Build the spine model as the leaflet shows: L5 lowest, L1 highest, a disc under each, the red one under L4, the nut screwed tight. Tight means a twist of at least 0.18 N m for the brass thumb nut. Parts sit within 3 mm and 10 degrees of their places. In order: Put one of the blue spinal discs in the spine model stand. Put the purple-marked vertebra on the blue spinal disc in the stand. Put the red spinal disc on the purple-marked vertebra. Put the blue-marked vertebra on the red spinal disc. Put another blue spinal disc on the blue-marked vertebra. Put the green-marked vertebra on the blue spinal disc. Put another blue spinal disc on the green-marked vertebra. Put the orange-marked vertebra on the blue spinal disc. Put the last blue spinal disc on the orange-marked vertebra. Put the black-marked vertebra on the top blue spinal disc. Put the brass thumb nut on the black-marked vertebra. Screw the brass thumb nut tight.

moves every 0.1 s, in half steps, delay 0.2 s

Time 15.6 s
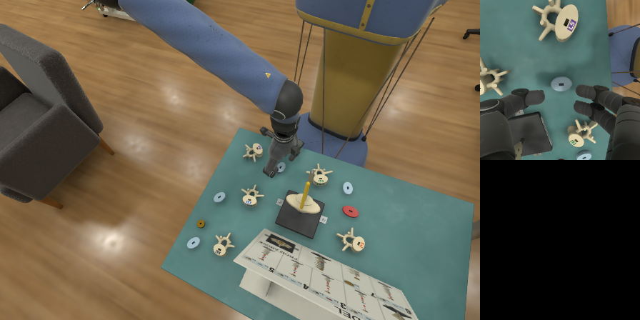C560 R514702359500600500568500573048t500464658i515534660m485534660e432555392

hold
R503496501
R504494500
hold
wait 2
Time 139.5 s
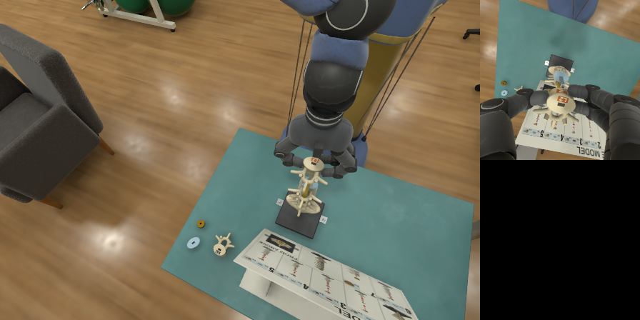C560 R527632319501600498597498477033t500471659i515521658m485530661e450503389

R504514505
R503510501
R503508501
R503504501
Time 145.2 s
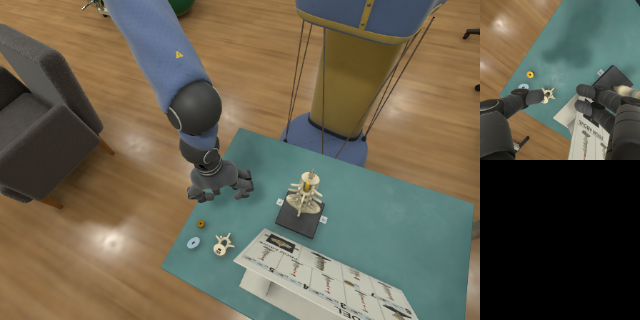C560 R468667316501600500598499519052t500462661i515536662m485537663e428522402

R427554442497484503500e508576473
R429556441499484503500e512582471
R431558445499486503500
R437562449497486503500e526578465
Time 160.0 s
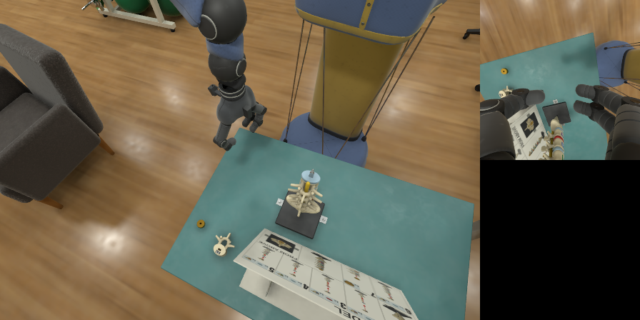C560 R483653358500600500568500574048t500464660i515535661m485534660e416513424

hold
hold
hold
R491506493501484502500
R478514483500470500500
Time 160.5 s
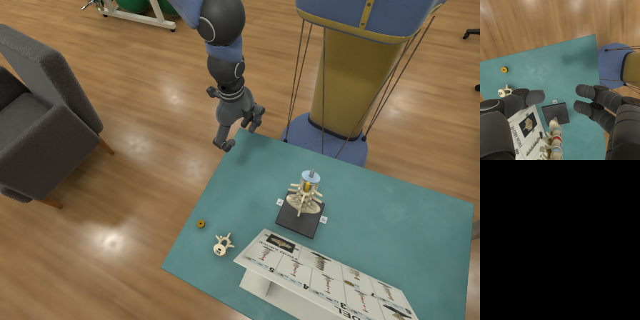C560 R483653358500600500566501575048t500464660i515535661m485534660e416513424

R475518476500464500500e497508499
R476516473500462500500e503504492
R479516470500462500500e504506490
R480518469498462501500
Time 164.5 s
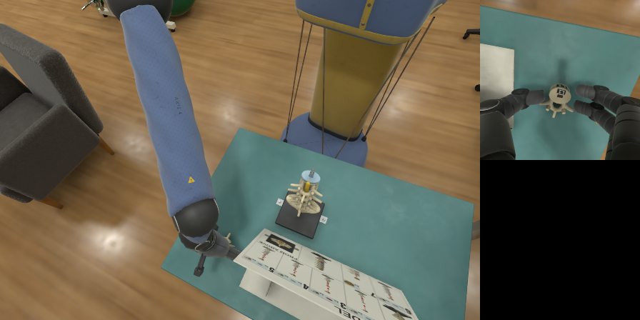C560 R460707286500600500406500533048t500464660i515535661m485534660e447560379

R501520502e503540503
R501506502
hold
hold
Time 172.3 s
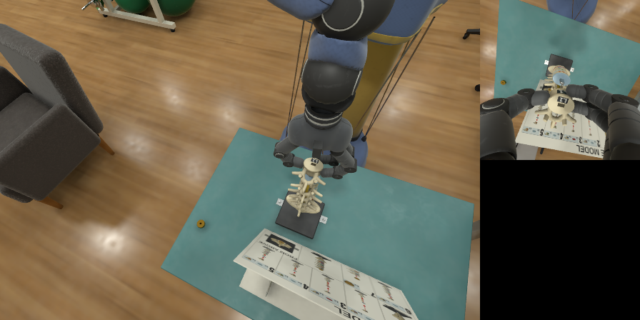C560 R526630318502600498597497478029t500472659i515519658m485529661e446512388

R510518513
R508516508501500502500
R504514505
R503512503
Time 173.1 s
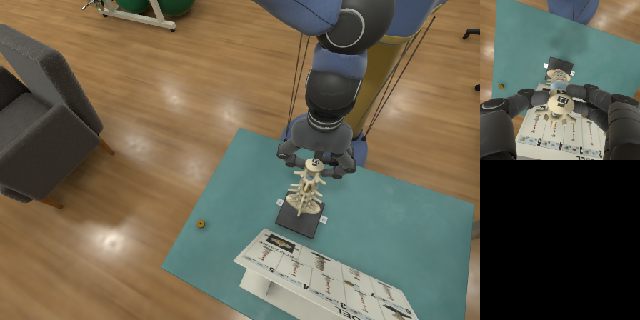C560 R528637321501600498597498478029t500472659i515519658m485529661e446516387

hold
R502502499
R503506501e503504497
R504510500e503504497
R504510500
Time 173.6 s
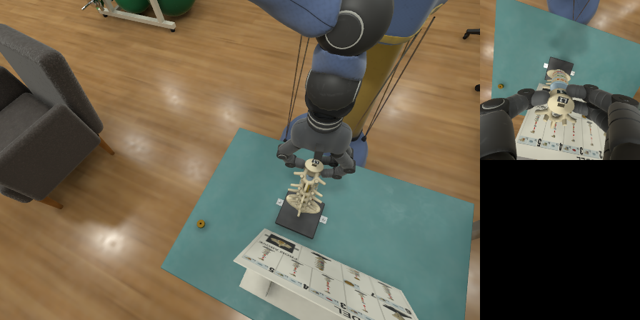C560 R528637321501600498597498478029t500472659i515519658m485529661e446516386

R503508501
R503506501
hold
R503500501
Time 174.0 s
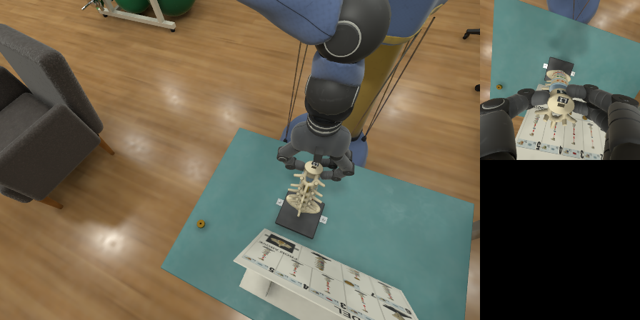C560 R528640321501600498597498478029t500472659i515519658m485529661e446517386

hold
hold
R503504501
R503508501
R503514501
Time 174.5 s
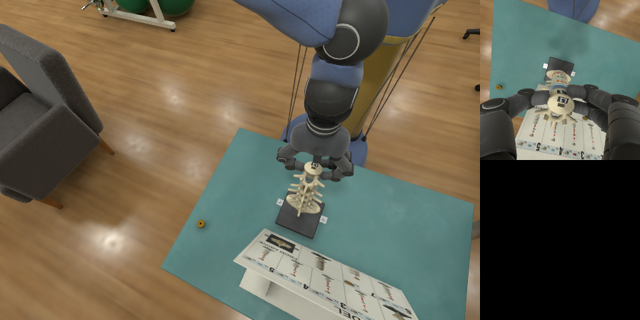C560 R528640321501600498597498478029t500472659i515519658m485529661e446517386

R504516500
R504514500
R503510501
R503506501
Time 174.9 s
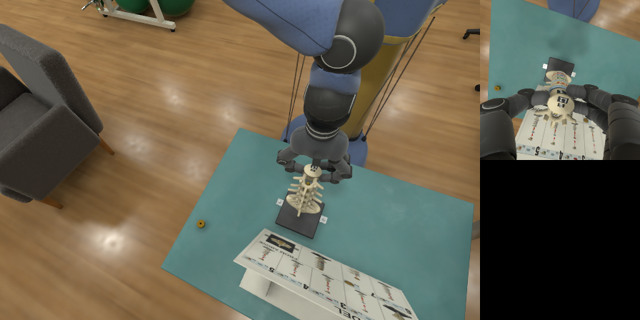C560 R528644321501600498597498478029t500472659i515519658m485529661e446520385

hold
hold
Rt500504499i500499499m500493498
R504498498502498499500t500501500i500499500m500499500
Rt500498500i500502500m500501500
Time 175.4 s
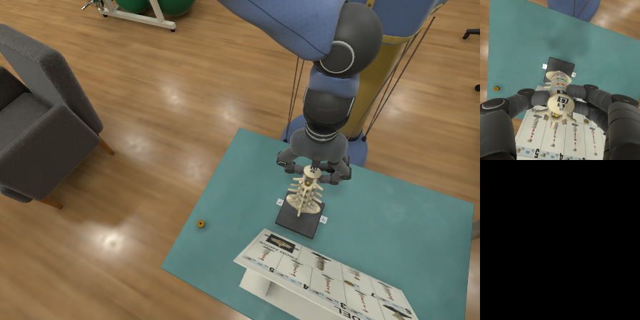C560 R528645321501600498597498478029t500472659i515519658m485529661e446521385

R503500501500500500500t500497500i500503500m500503500
Rt500496500i500505500m500504500
R503496501t500492501i500513501m500508503
R504486505t500493502i500514504m500507504
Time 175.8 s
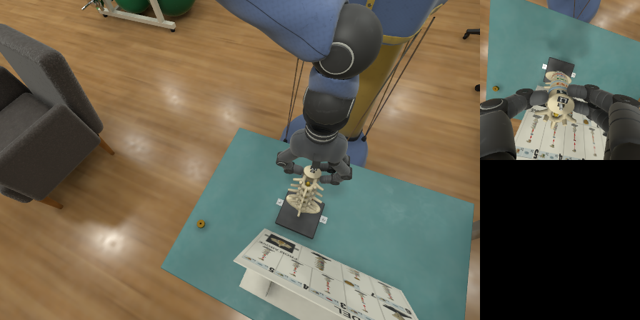C560 R528645321502600499598498478034t500470659i515521658m485531661e446521385

R508476509m500502501
R513466521t500499501m500499499
R519462535i500502501
R527468558e493478514
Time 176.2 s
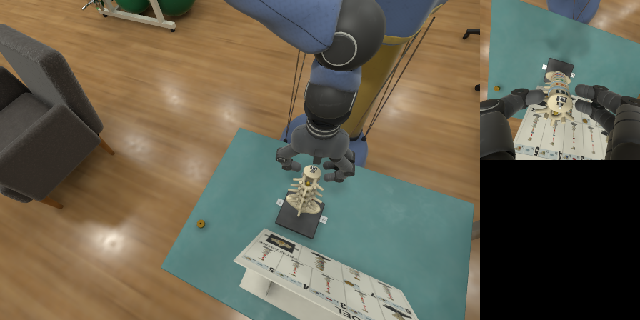C560 R529642322502600499598498478051t500462661i515534661m485537664e446520385

R528480575i500501501e488480518
R495500576500494500500
R456522564503488501500
R424536545503486501500
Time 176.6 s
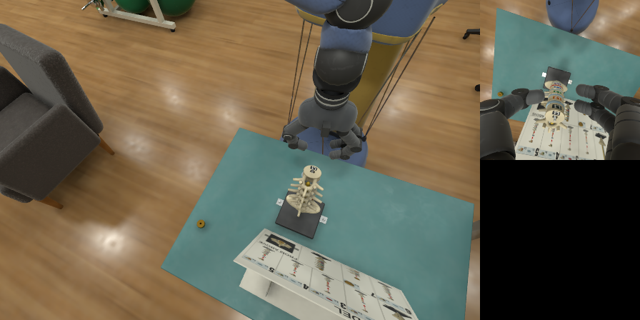C560 R533637335501600498598498479051t500463661i515536662m485536663e444514389

R412542529502486499500
R409544510502486499500e440526554
R410546497501486502500
R413548485501484502500
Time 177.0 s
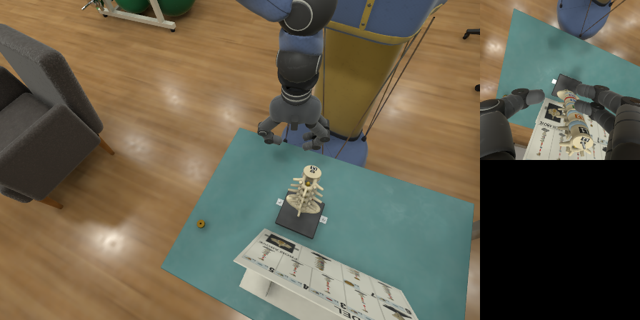C560 R516645344502600499599498489051t500463661i515536662m485536663e432519399

R414552478501484502500
R414550471501486502500e474530522
R416550466498486501500e481528517
R418550461498486501500e485530511
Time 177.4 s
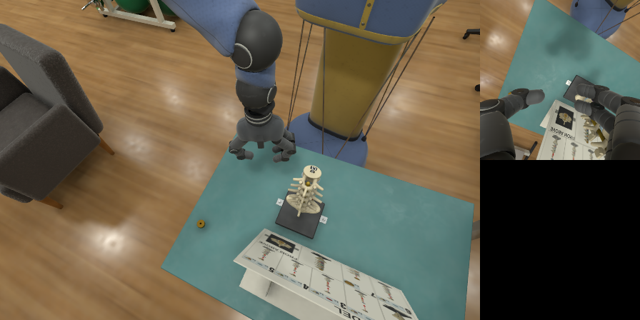C560 R496656340501600500600499501051t500463661i515536662m485536663e423525407

R420550460499486503500
R421550457499486503500
R422550455498486501500
R421550453496486502500e501532491
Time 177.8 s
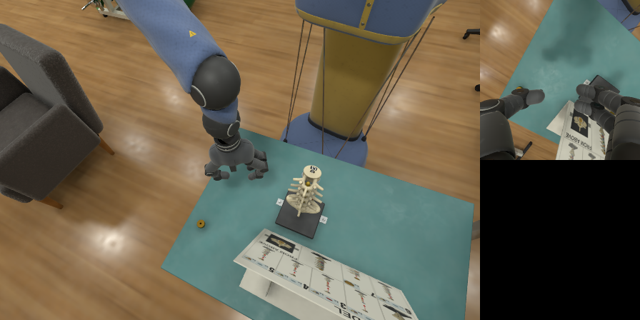C560 R478667331501600501599499511051t500463661i515536662m485536663e420530409

R423548452497486503500e506530484
R424548454499486503500e509532481
R426550453498486501500e509536481
R427552455496486502500e512540477
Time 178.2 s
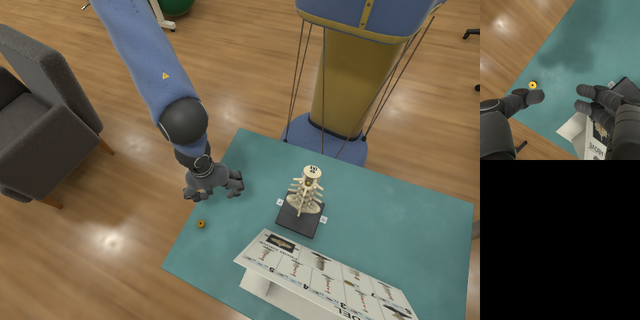C560 R461679321501600501598499522051t500463661i515536662m485536663e420537407

R433558459497486503500
R447562468497490503500
R465564478499494503500
R484550487
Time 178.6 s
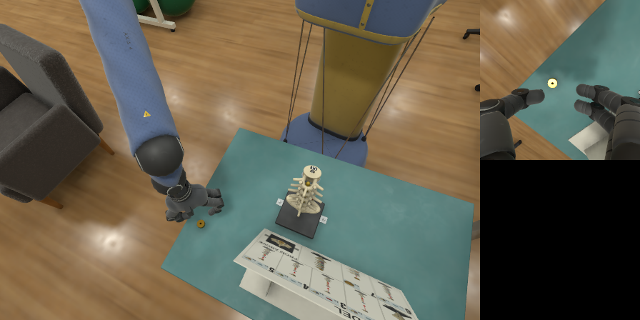C560 R445691312501600501595499532051t500463661i515536662m485536663e423544402

R499532494
R504512498496500502500
hold
hold
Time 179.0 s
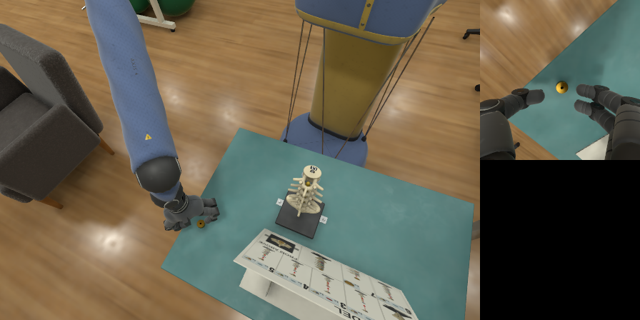C560 R441701309500600501594499534051t500463661i515536662m485536663e425553399

hold
R504508500t500504498i500496498m500496498
R504518500t500505498i500495498m500495498
R504530500m500496498
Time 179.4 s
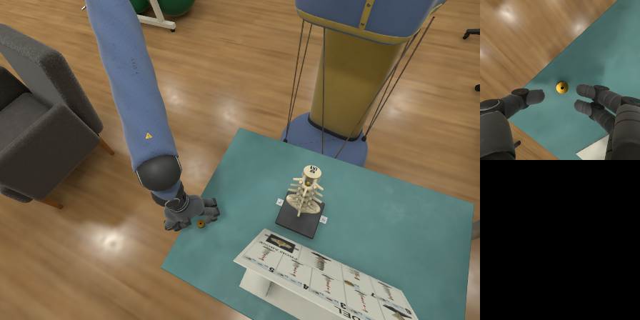C560 R441701309500600500594500534051t500463661i515536662m485536663e425553399

R504536498t500502499i500497499m500497499
R504540500i500497499m500497499e504558494
R503536501t500503499i500499499m500499499e503554497
R501526502t500505499i500498499m500498499e506534493
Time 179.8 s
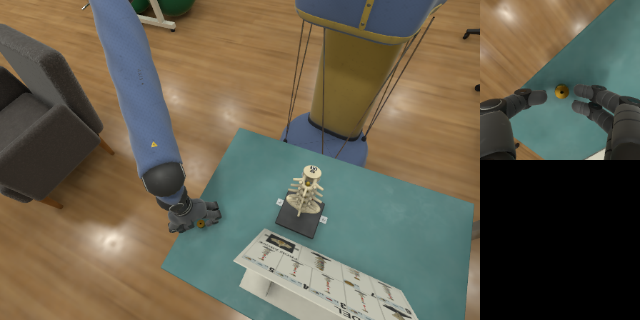C560 R442709309500600500594500534041t500468659i515531660m485531661e426558398

R504514498t500502500i500499500m500499500e506524493
R503506501i500498500m500498500e504518494
Rt500502499i500497499m500496499
hold
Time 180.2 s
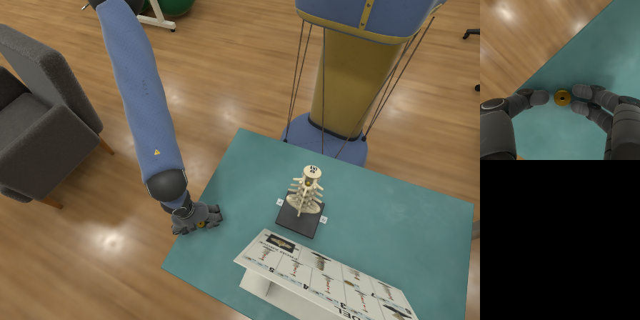C560 R442714309500600500594500534035t500471658i515529659m485529659e426565398

Ri500498500
Rt500500501m500500501
R503500501i500500501m500501501
R503502501t500499501i500501501
Rt500498501m500502501
Ri500502501
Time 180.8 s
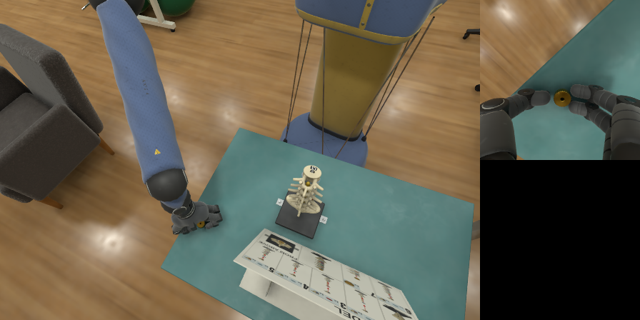C560 R442714309500600500594500533031t500473657i515526659m485526659e426565398

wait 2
R503500501t500501501i500499501m500499501
R503496501500498500500t500504499i500496500m500496500
Rt500508498i500493499m500494499
R503496501t500508497i500493498m500493498
Rt500506498i500494498m500494498
Ri500496499m500497499
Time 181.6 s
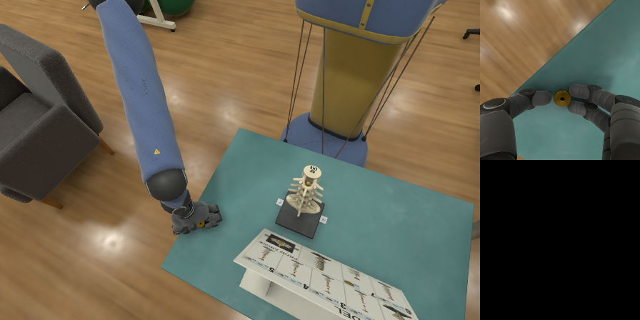C560 R442714309500600500594500534024t500476657i515523659m485523659e426565398

Rt500502501i500497500m500498501
Rt500502500
Rt500503500i500495499m500497500
Rt500504499m500496499
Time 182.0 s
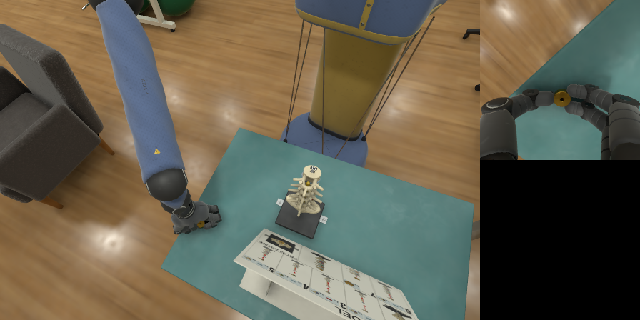C560 R442714309500600500594500534017t500480656i515520659m485519658e426565399

R503488501t500505499
R502478499t500505498i500494498
R502458499m500496499
R503444501t500506498
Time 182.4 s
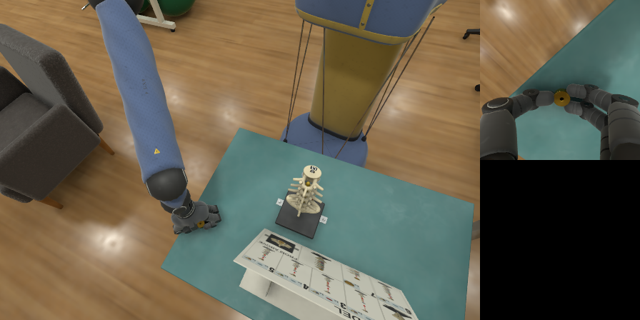C560 R442713309500600500594500534016t500480657i515520659m485518659e426565399

R503444501
R503460501502502499500i500493497m500496498
R502478499t500506497m500495498
hold
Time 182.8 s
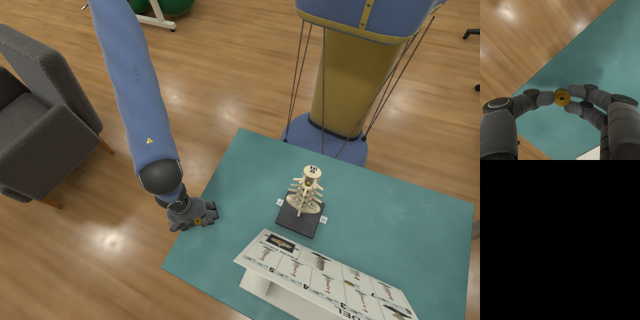C560 R442704309500600499594500534016t500481658i515520660m485518659e424558401

hold
Rt500507497
Ri500492497
hold
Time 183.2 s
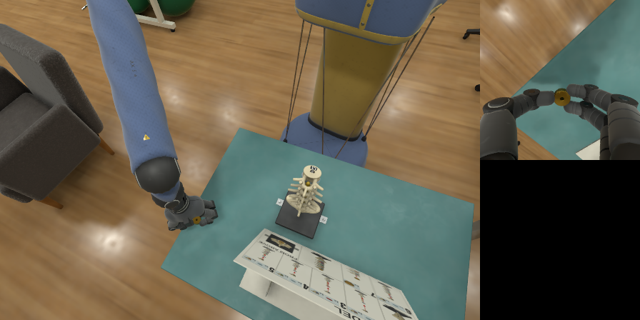C560 R442701309501600500594499534015t500481657i515520660m485517659e424557401

R503496501m500495498
R503494501
Rt500507496
R503496501
